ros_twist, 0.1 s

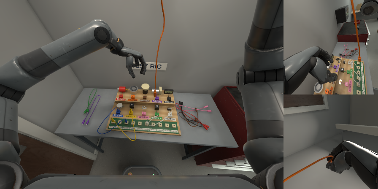R 526 -24 771, 73 53 -43, 1 62 78, 4, tips 17 38 124, 25 59 125, 6 57 124, -14 43 57. L 520 18 357, -28 -20 -94, -59 81 0, 36, tips 16 -20 124, 26 -73 124, 6 -73 124, -13 -41 66. Base. Head 0 49. Camera 128 0 641, 66 0 -75, 0 -100 0

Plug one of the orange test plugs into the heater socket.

right_twist: {linear: {x: 0.000, y: 0.000, z: 0.000}, angular: {x: 0.00, y: 0.00, z: 0.00}}
right_gripper: {position: 0.000}
right_thumb: {thumb_x: 0.000, thumb_y: 0.000, thumb_z: 0.000}
right_index: {index_x: 0.000, index_y: 0.000, index_z: 0.000}
right_middle: {middle_x: 0.000, middle_y: 0.000, middle_z: 0.000}
right_ring: {ring_x: 0.000, ring_y: 0.000, ring_z: 0.000}
left_twist: {linear: {x: 0.000, y: 0.000, z: 0.000}, angular: {x: 0.00, y: 0.00, z: 0.00}}
left_gripper: {position: 0.037}
left_thumb: {thumb_x: 0.000, thumb_y: 0.000, thumb_z: 0.000}
left_index: {index_x: 0.000, index_y: 0.000, index_z: 0.000}
left_middle: {middle_x: 0.000, middle_y: 0.000, middle_z: 0.000}
left_ring: {ring_x: 0.000, ring_y: 0.000, ring_z: 0.000}
cmd_vel: {linear: {x: 0.000, y: 0.000}, angular: {z: 0.00}}
head: {pan: 0.00, tilt: 0.00}
